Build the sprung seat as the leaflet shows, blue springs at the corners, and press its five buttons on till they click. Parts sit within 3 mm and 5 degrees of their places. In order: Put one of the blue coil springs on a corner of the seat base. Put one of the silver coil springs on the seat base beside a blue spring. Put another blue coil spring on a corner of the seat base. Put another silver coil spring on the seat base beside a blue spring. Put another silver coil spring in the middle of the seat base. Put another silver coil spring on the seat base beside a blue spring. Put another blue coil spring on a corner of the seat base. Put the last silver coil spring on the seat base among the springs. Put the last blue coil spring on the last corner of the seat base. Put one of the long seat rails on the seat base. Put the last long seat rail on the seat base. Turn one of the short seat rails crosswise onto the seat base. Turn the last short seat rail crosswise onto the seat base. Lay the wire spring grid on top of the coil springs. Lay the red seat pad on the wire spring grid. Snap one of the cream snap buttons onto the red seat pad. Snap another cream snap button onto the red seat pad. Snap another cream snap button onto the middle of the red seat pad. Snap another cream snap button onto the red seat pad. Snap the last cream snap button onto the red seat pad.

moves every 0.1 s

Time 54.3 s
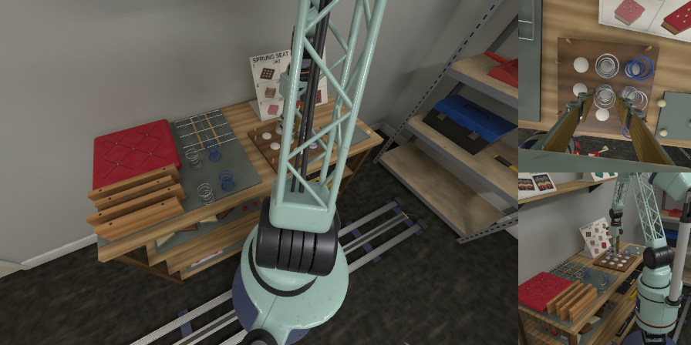C554 R535647418500600500590500543053e526458364 E442554

hold
hold
hold
hold
R500497499
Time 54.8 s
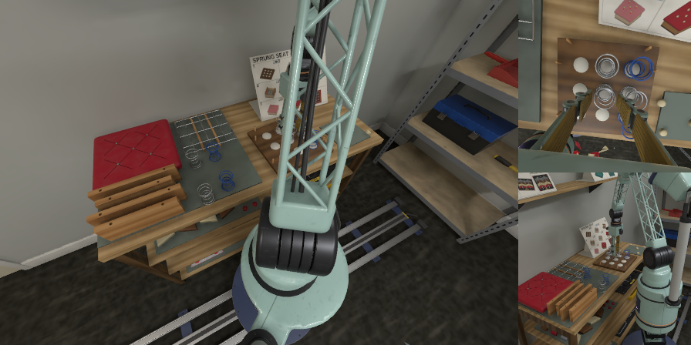C554 R535647418500600500590500543063e526458364 E442554

R499493499
R497485497
R493480494500500500509
R484480485499500500500
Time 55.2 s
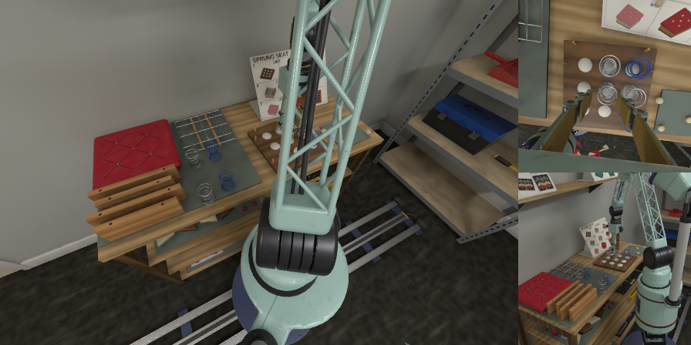C554 R532640416500600500590500543063e525455359 E442554

R474485477498500499500
R466492470497500499500
R461497466496500499500
R460500465496500499500
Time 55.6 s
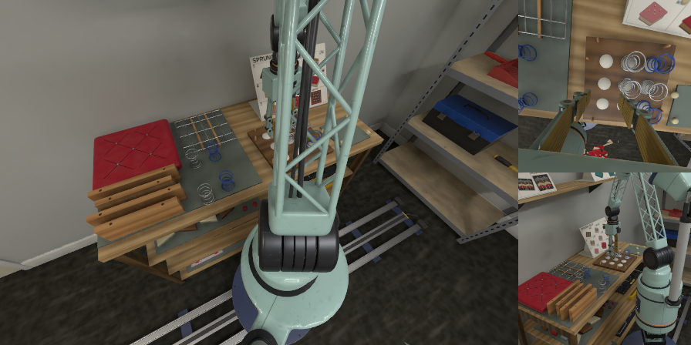C554 R517637403503600497591498542072e516450349 E442554

R459501464495500500500
R459500463495500500500
R459501464495500501500
R459501463495500501500
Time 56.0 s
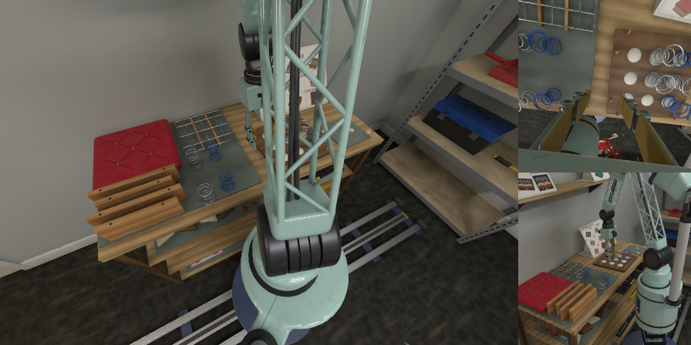C554 R500637388506600493590497543072e505448344 E442554

R460501464495500501500
R459501464495500501500
R459501463495500501500
R459501463495500502500
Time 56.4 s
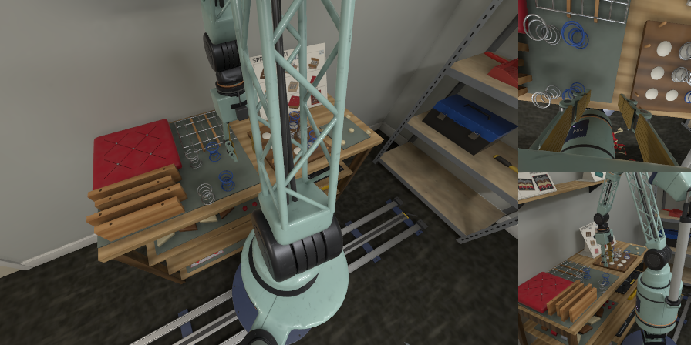C554 R482638373509599489590496543072e494447338 E442554

R459500463495500502500
R460500463494500502500
R459501464494500502500
R459501464494501502500
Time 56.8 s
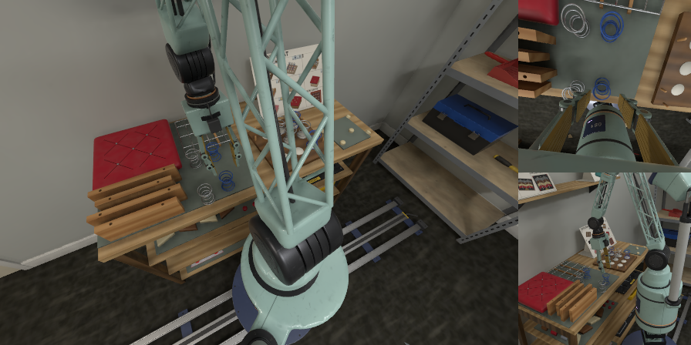C554 R465638358511598485590497543072e483446332 E442554

R460501464494501502500
R463503468495500502500
R468505472495500502500
R478506480495501502500
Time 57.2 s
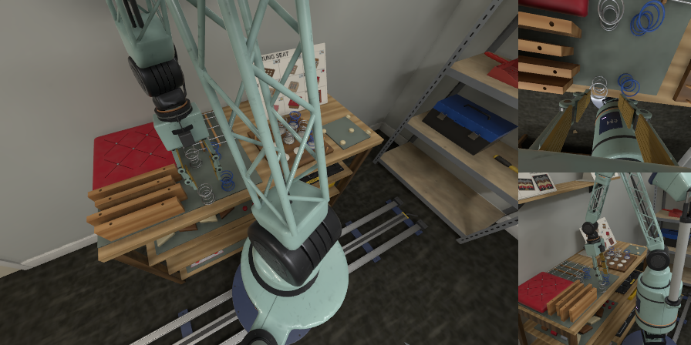C554 R450639345513597481590497544072e473448328 E442554

R487508489
R494507496
R498504498
hold
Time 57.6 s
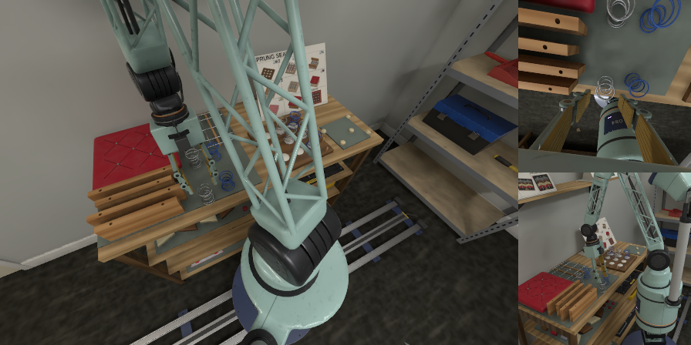C554 R448641343511597479590499543072e469449330 E442554

hold
hold
R500502500
R500504500
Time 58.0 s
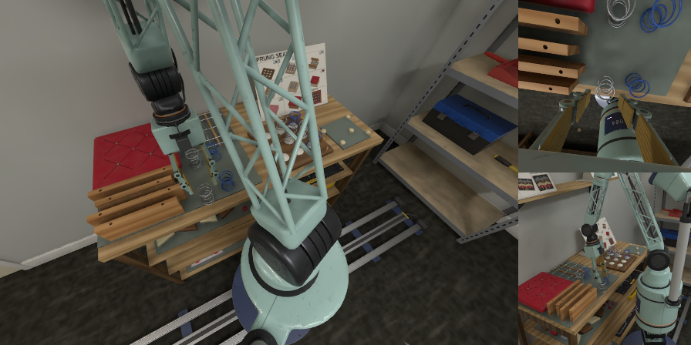C554 R448642343510597478590500543072e469450330 E442554

R500509500
R500514499
R499517500
R499516500
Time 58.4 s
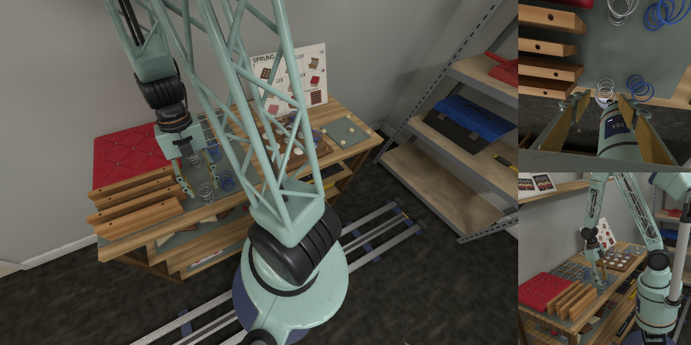C554 R448647343510597478590500543072e464453335 E442554

R500511500
R500506500
hold
hold
R500500500
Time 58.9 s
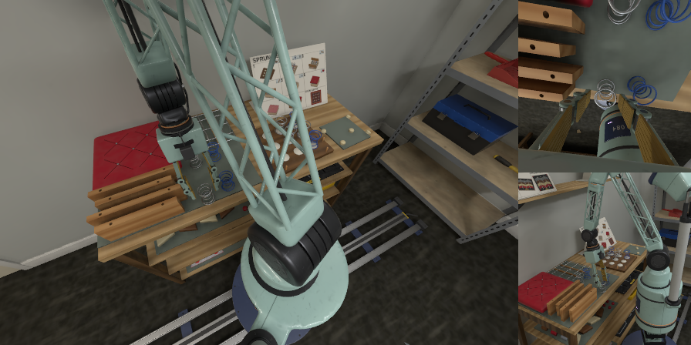C554 R448650343510597478590500543072e461455338 E442554

R500500500500500500470
hold
hold
hold
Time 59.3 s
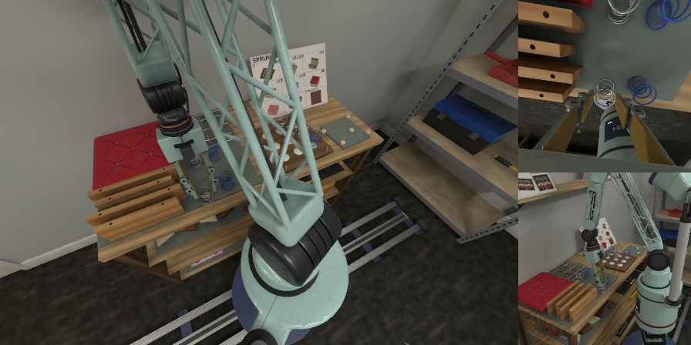C554 R448650343510597478590500543054e461455338 E442554

hold
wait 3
R500498500
R500493500
R500480500
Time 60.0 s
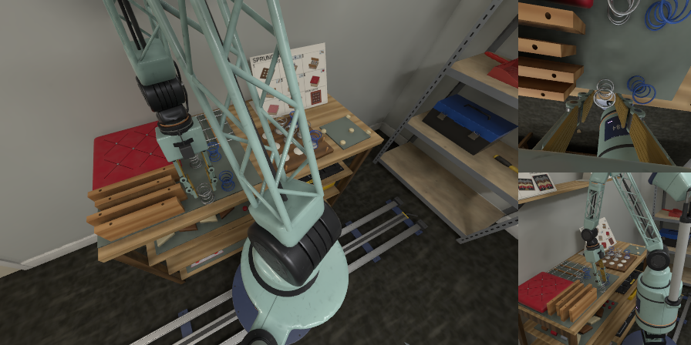C554 R448648342510597478590500543054e463454336 E442554

R501468500
R503459501
R506456504
R515464509
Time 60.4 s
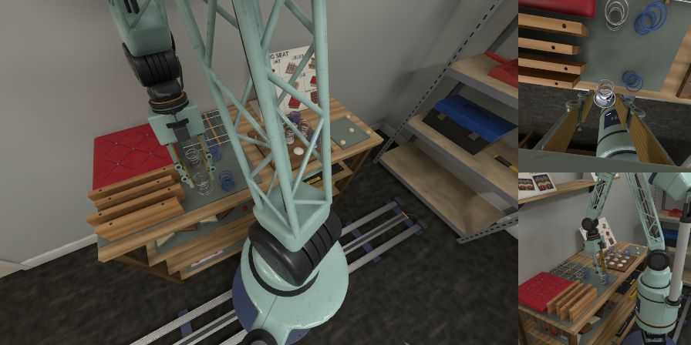C554 R450631344509597479590500543054e477445322 E442554

R525477516
R536491523
R544499527
R546504530
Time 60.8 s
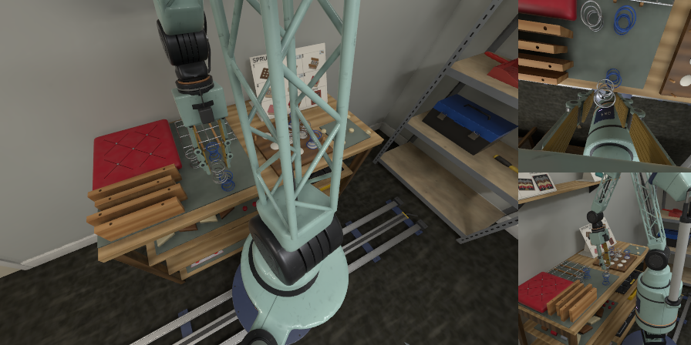C554 R465627353507597476591504542054e489443322 E442554

R546505529
R546505529
R546505529
R546505529
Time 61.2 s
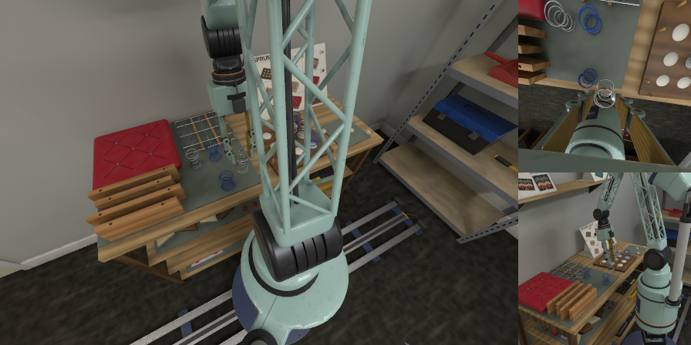C554 R482629364507597477591504542054e497444330 E442554

R547505529
R548504530
R548504531
R548505530
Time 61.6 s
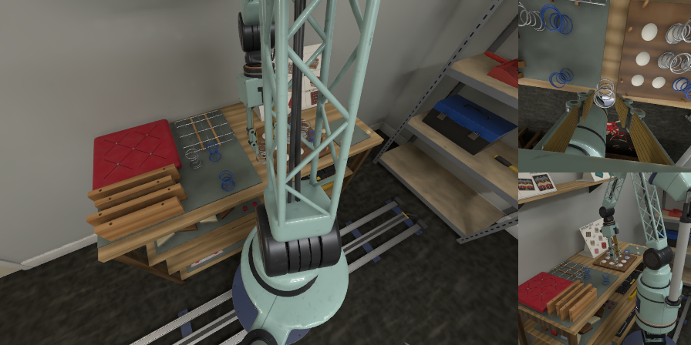C554 R502630377507597477591504542054e506446338 E442554

R549505530
R548505530
R548505531
R548505530
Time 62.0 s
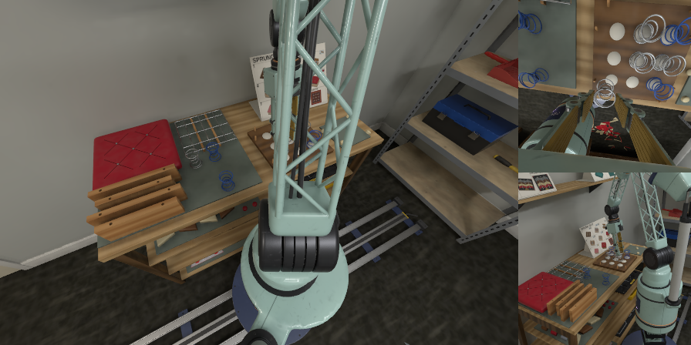C554 R526633391507597477591503542054e516449348 E442554

R547506529
R541509526
R533513521
R521515513
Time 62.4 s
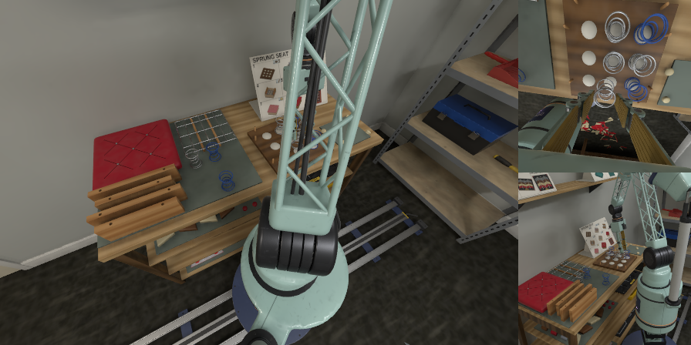C554 R542637401508597477591502542054e525454357 E442554

R510516507
R503513502
R501508501
hold
